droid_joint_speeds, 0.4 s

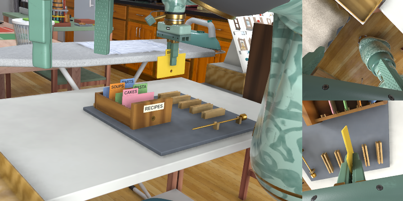R joints 91 58 -89 95 -128 108 -62, 493 -346 171, -2 -3 -100, 90 -44 0, 3. L joints 151 87 -123 125 157 -136 91, 324 398 321, 0 0 -100, 0 -100 0, 110. Torso joints 353. Base. Camera 39 786 407, 40 -87 -29, -90 -43 7

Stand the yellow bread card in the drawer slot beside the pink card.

[0.03, -0.54, -0.03, 0.01, -0.10, 0.16, 0.45, 1.00, 0.00, 0.00, 0.00, 0.00, 0.00, 0.00, 0.00, 0.00, 0.000, 0.000, 0.000, 0.000]
